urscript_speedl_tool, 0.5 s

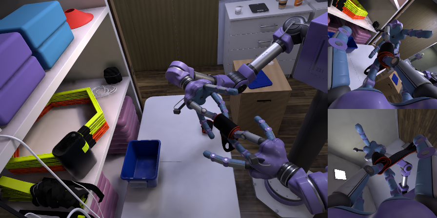R 118 594 538, 53 22 -82, 80 20 57, 3, tips 0 -9 182, 116 0 177, 1 13 182, -126 0 173. L 147 608 460, -54 14 83, -7 -99 12, 2, tips 0 8 182, 115 0 177, 5 -14 184, -116 0 177. Camera 1140, -10 69 71, 99 15 0

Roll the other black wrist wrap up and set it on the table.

speedl(in_tool([0.000, 0.000, 0.000, 0.00, 0.00, 0.00]), a=5) # right
rq_move(255) # right
set_thumb([0.000, 0.000, 0.000]) # right
set_index([0.000, 0.000, 0.000]) # right
set_middle([0.000, 0.000, 0.000]) # right
set_ring([0.000, 0.000, 0.000]) # right
speedl(in_tool([0.000, 0.000, 0.000, 0.00, 0.00, 0.00]), a=5) # left
rq_move(255) # left
set_thumb([0.000, 0.000, 0.000]) # left
set_index([0.000, 0.000, 0.000]) # left
set_middle([0.000, 0.000, 0.000]) # left
set_ring([0.000, 0.000, 0.000]) # left
